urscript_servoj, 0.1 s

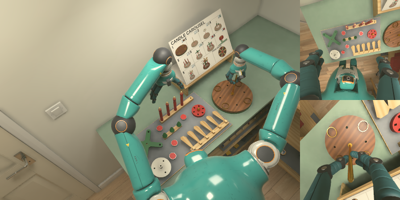R joints 114 80 -116 77 116 -77 -60, 503 -455 165, -1 -1 -100, 33 94 -1, 6, tips 0 -9 146, 12 8 146, -12 21 146. L joints 128 32 -67 63 -66 113 -23, 439 -9 415, 0 0 -100, 0 -100 0, 126, tips 0 75 145, 12 -74 147, -12 -74 147. Torso joints 477. Base. Camera -161 193 1286, 56 -11 -82, -38 -92 -14
servoj([1.9959, 1.4030, -2.0160, 1.3375, 2.0265, -1.3485, -1.0514]) # right
rq_move(242) # right
set_thumb([0.000, -0.009, 0.146]) # right
set_index([0.012, 0.008, 0.146]) # right
set_middle([-0.012, 0.021, 0.146]) # right
servoj([2.2370, 0.5626, -1.1687, 1.0999, -1.1530, 1.9724, -0.4100]) # left
rq_move(0) # left
set_thumb([0.000, 0.075, 0.145]) # left
set_index([0.012, -0.074, 0.147]) # left
set_middle([-0.012, -0.074, 0.147]) # left
set_torso([0.477])
set_base([0.000, 0.000, 0.0000])

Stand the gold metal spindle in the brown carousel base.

servoj([1.9767, 1.3982, -2.0137, 1.3407, 2.0233, -1.3291, -1.0480]) # right
rq_move(255) # right
set_thumb([0.000, -0.004, 0.144]) # right
set_index([0.012, 0.001, 0.143]) # right
set_base([0.000, 0.000, -0.0001])
